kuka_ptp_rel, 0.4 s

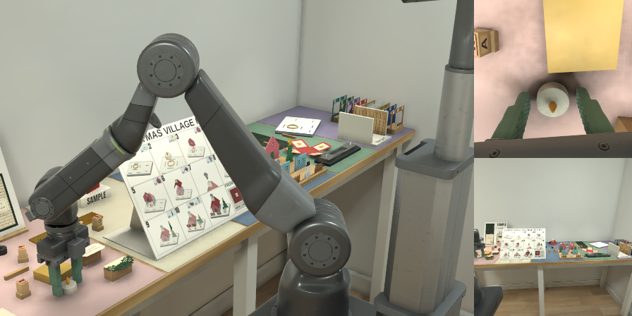R joints -36 47 83 0 50 25, 520 258 870, 0 -1 -100, 20 -98 0, 52. Torso joints 457. Base. Camera -459 926 1580, 58 -74 -34, -78 -62 2

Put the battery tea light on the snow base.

PTP_REL {A1 0.11, A2 -0.06, A3 0.08, A4 0.43, A5 -0.16, A6 -0.39}
GRIP(29.1)
